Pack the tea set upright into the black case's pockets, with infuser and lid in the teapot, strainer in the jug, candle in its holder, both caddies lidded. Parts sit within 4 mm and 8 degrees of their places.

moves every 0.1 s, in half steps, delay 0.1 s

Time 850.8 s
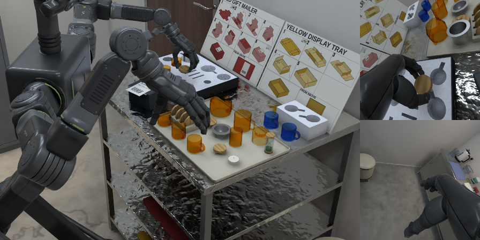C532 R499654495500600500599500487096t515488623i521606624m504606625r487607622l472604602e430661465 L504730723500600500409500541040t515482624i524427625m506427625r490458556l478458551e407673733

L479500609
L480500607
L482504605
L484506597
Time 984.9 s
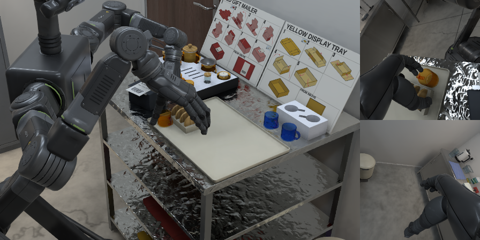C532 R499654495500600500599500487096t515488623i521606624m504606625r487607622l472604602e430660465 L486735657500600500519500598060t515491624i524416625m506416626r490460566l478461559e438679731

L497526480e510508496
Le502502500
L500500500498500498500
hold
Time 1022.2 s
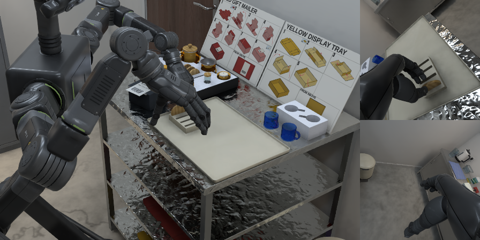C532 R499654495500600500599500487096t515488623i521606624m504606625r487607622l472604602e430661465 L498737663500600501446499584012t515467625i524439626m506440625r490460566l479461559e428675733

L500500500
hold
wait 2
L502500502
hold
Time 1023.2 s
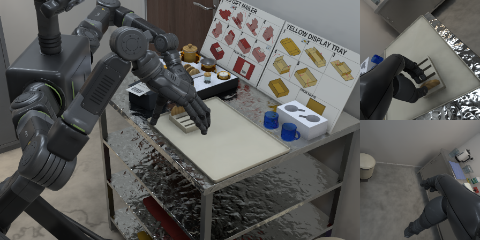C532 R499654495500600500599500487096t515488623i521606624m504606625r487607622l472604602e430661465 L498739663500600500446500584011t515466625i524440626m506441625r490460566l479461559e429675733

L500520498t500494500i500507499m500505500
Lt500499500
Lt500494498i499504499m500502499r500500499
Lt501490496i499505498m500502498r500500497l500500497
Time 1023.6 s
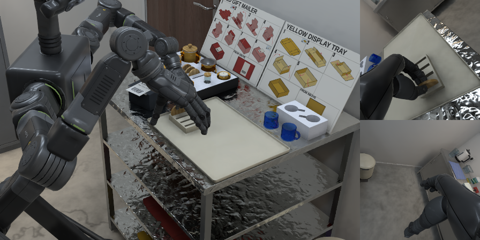C532 R499654495500600500599500487096t515488623i521606624m504606625r487607622l472604602e430661465 L499741663500600500446500584004t515464625i524445626m506445626r490460566l479461559e429676732

hold
L500496500i499506498m500504498r500500497
L500478500t501491498m500504499r500500497l501499498
L500456502r500500497l501499498
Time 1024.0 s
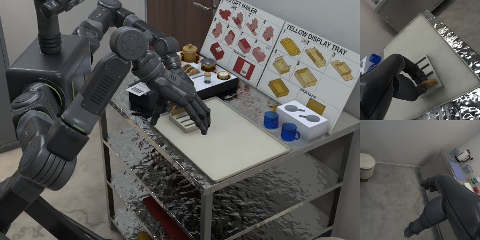C532 R499654495500600500599500487096t515488623i521606624m504606625r487607622l472604602e430661465 L498741663500600500446500584003t515463624i524445626m506444625r490460563l479461557e429676732

L502428508
L505414518r500500497l500500498
L518430551500498500500
L529462581e476492505
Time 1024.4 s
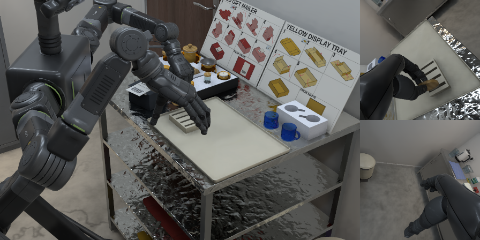C532 R499654495500600500599500487096t515488623i521606624m504606625r487607622l472604602e430661465 L500725668500600500446500584003t515463625i524446626m506444625r490460559l479460554e425672733

L534484599i499505498r500499499l500499499
L536496602500498500500
L536500604
L534500603r500499499l500500499
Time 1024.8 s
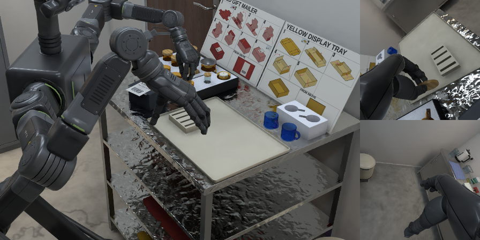C532 R499654495500600500599500487096t515488623i521606624m504606625r487607622l472604602e430661465 L507723690500600500444500583003t515463625i524446626m506444625r490459558l478459553e422672733

L534500601
L536500602500498500500
L534498599
L534500601502498500500
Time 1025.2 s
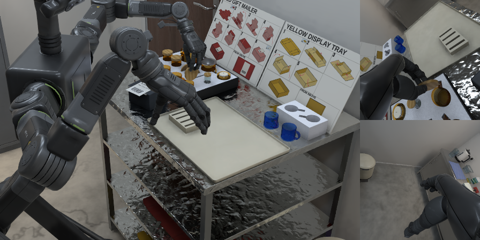C532 R499654495500600500599500487096t515488623i521606624m504606625r487607622l472604602e430661465 L514723712500600499444501583003t515463625i525446626m507444625r490459558l478459552e426674733

L534510597502498500500
L530520587
L521530561
L513534535
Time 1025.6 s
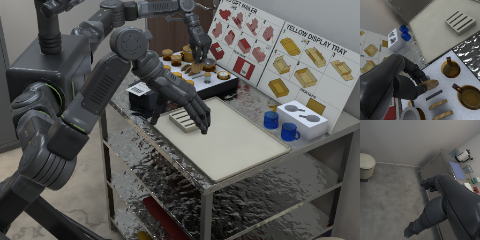C532 R499654495500600500599500487096t515488623i521606624m504606625r487607622l472604602e430661465 L519727730500600499443501582003t515463625i525446626m507444625r490459558l478459552e435678731

L503522514t502490497r499499500
L500506502502498500500
hold
hold
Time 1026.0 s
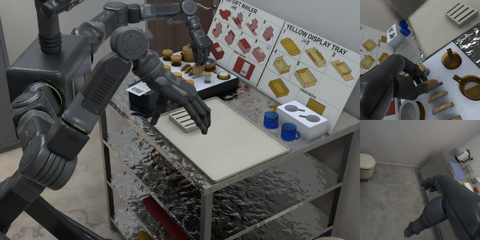C532 R499654495500600500599500487096t515488623i521606624m504606625r487607622l472604602e430661465 L520730732500600500443500582003t515463625i525446626m507444625r490458558l478459552e436679731

hold
hold
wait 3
L500500496502494500500
L500506496502490500500
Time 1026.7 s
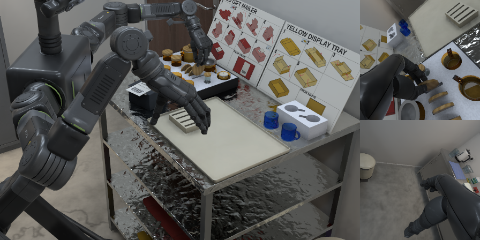C532 R499654495500600500599500487096t515488623i521606624m504606625r487607622l472604602e430661465 L520730732500600500442500582003t515463625i525446626m507444625r490458558l478459552e436679731

L500516496502492500500
L500522498
L500526498500498500500
L502528498
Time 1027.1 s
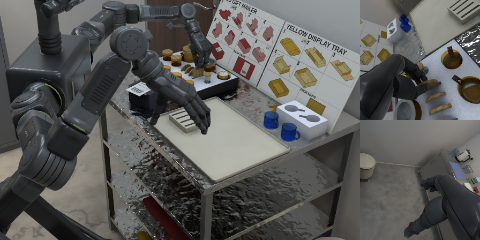C532 R499654495500600500599500487096t515488623i521606624m504606625r487607622l472604602e430661465 L520735732500600501438499578003t515463625i525446626m507444625r490458558l478459552e435679731

L500530498
L500526498t503490497
L498514498
hold
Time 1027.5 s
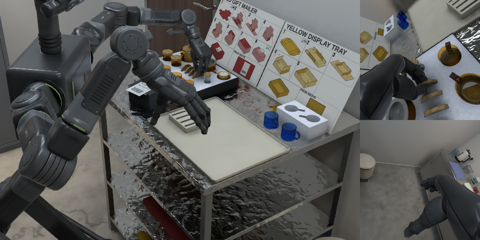C532 R499654495500600500599500487096t515488623i521606624m504606625r487607622l472604602e430661465 L520741731499600501438499578003t516463625i525446626m507444625r490458558l478459552e436680731

hold
hold
L500498500t501495498i499502499m500502499
L500500500t499500500i500501500m500501500
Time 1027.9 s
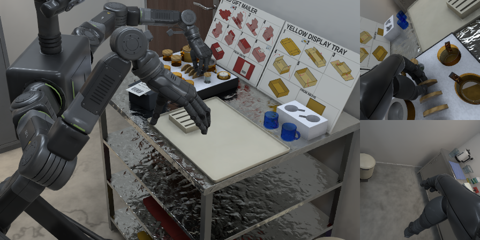C532 R499654495500600500599500487096t515488623i521606624m504606625r487607622l472604602e430661465 L520741731500600501438499578003t516463625i525446626m507444625r490458558l478459552e436680731

L500500498t500501500i500499500m500499500
Lt500502500i500498500m500498500
Lt501502500i500497500m500497500
Lt500503500i500497500m500497500
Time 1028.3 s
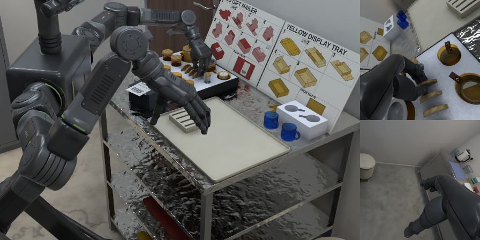C532 R499654495500600500599500487096t515488623i521606624m504606625r487607622l472604602e430661465 L520741732500600501438499578007t515465625i525444626m507443626r490458558l478459552e436680731

L500492498i500495500m500497500r500501502l500501502
L500486498i499497500r500502504l500501504
L500472498r501503504l500501503
L500464498r501502504l501502503
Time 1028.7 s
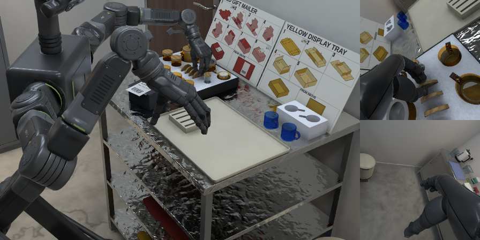C532 R499654495500600499599500487096t515488623i521606624m504606625r487607622l472604602e430661465 L520738731500600501438499578013t515468625i524439626m507440626r490460561l478460555e435680731

L498474500t500499500l501501503
Lt500499499r500500502l501501503
L500496498r500500502
Ll500500502
L500494498t499502500i500498500m500498500r500499501
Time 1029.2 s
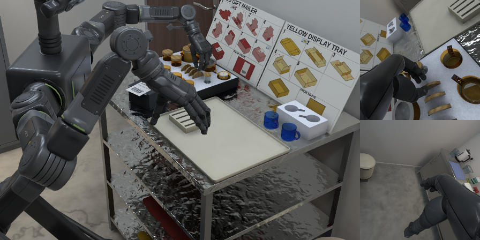C532 R499654495500600500599500487096t515488623i521606624m504606625r487607622l472604602e430661465 L520735732500600501438499578012t516467624i524439626m507439626r491461564l479461558e435679731

L498478498t499508500i500493499m500493499r499499501
L498456496t500513500i500487499m500487499
L492426492t500517500i500484500m500483500
L485408485t500518500i500482500m500482500
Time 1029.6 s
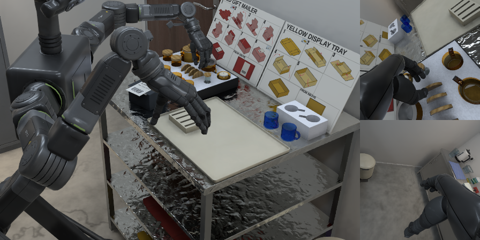C532 R499654495500600499599500487096t515488623i521606624m504606625r487607622l472604602e430661465 L520729731500600501438499578030t515476624i524430625m507430625r490460566l479461560e434678732

L471402475t500519500i500482500m500482500
L458412462t500519500i500482500m500482500
L442430450t500518500i500482500m500482500
L430452439498500500500t500517498i500487499m500483500e424472507
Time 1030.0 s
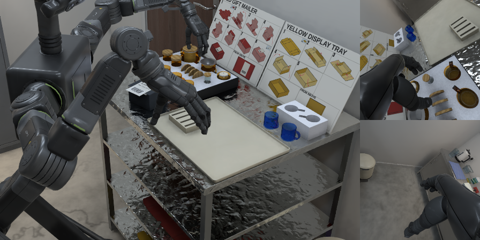C532 R499654495500600499599500487096t515488623i521606624m504606625r487607622l472604602e430661465 L513710725500600502438499578076t515499625i524407626m507408625r490460566l479461560e424672733

L423476431i500493499e416472502
L419492429i500495499e414476498
L421502429e418472493
L425506433e424474489
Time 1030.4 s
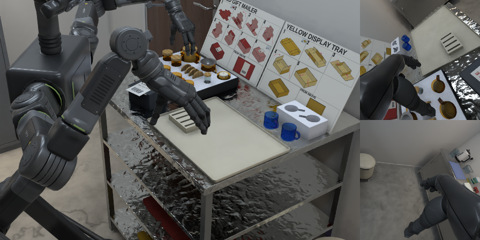C532 R499654495500600500599500487096t515488623i521606624m504606625r487607622l472604602e430661465 L499706713500600501438499578096t515512623i524396625m507394625r490460566l479461560e411668733

L440514445e438484489
L460516462
L481510481
hold
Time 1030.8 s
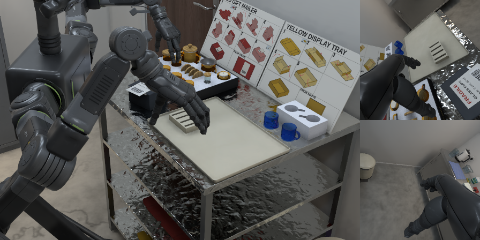C532 R499654495500600500599500487096t515488623i521606624m504606625r487607622l472604602e430661465 L486708701500600501438499578096t515512623i524394624m507394625r490460566l479461560e397664730

hold
hold
L502500498
hold
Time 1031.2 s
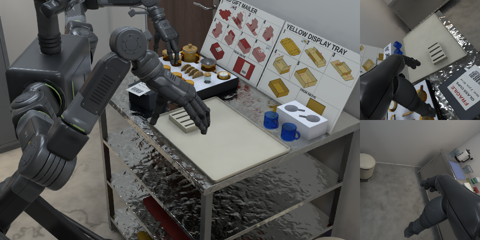C532 R499654495500600500599500487096t515488623i521606624m504606625r487607622l472604602e430661465 L485708700500600501438499578096t515512623i524394624m507394625r490460566l479461560e397664730

hold
hold
hold
hold
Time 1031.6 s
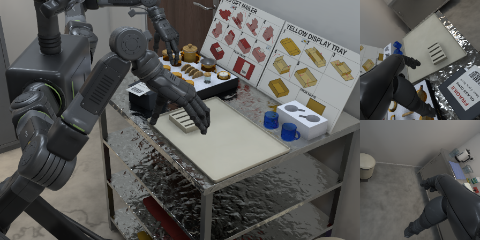C532 R499654495500600500599500487096t515488623i521606624m504606625r487607622l472604602e430661465 L485709700500600501438499578096t515512623i524394624m507394625r490460566l479461560e397664731

hold
hold
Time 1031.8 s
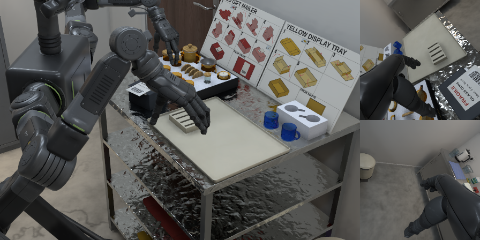C532 R499654495500600500599500487096t515488623i521606624m504606625r487607622l472604602e430661465 L485709700500600501438499578096t515512623i524394624m507394625r490460566l479461560e397664730

hold
hold
hold
hold
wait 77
done
